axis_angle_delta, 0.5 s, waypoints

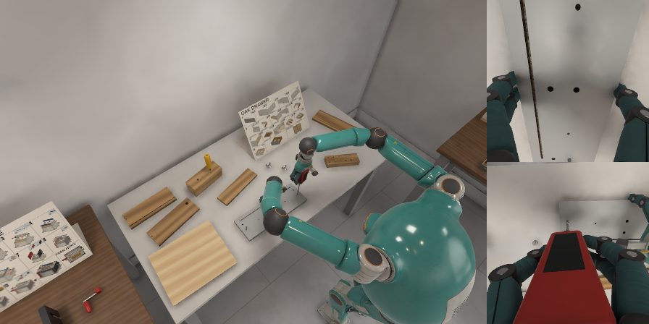R 531 58 175, 0 -1 -100, -3 100 -1, 35, tips 0 -27 144, 12 25 146, -12 26 146. L 542 218 19, -1 0 -100, -100 2 1, 119, tips 0 68 146, 12 -68 147, -12 -68 147. Base. Camera 28 759 1403, 48 -35 -80, -61 -80 -2

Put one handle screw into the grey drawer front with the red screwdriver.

right position: 0.1 0.0 1.2; rotation: 0.42 -0.34 -0.84 1.1; gripper: 2.0; thumb: 0.0 4.4 -2.5; index: 0.0 -3.4 -1.4; middle: 0.0 -3.5 -1.5
left position: 0.0 0.0 0.0; rotation: 0.05 -0.35 0.94 0.4; gripper: 10.4; thumb: 0.0 -5.5 -0.2; index: 0.0 4.6 0.1; middle: 0.0 4.6 0.1
base: 0.0 0.0 0.0
